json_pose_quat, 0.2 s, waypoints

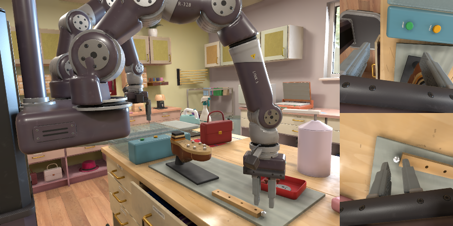R 404 -364 860, 1 0 -100, -48 88 -1, 24. L 337 231 1013, 0 -1 -100, 100 -8 0, 94. Base. Camera -96 -712 1178, 53 83 -14, 84 -54 -5
{"right": {"position": [0.404, -0.364, 0.860], "rotation": [0.006, -0.248, 0.969, -0.003], "gripper": 0.024}, "left": {"position": [0.337, 0.231, 1.013], "rotation": [0.004, 0.734, 0.679, -0.003], "gripper": 0.094}, "base": [0.000, 0.000, 0.000]}

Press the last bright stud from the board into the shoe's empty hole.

{"right": {"position": [0.400, -0.366, 0.859], "rotation": [0.004, -0.248, 0.969, -0.004]}, "left": {"position": [0.337, 0.231, 1.012], "rotation": [0.003, 0.734, 0.679, -0.007]}}
